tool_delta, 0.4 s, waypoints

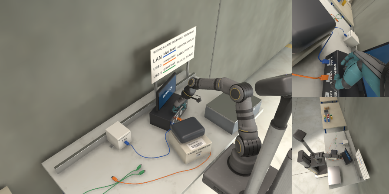R 157 1097 1165, 4 99 12, -94 8 -32, 20, tips 13 17 90, 14 62 91, 5 36 62. Base. Camera 1219, -3 64 77, 100 4 0

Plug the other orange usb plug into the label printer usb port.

R490525496515518554501t500500500i499500500m500500501 B500500500
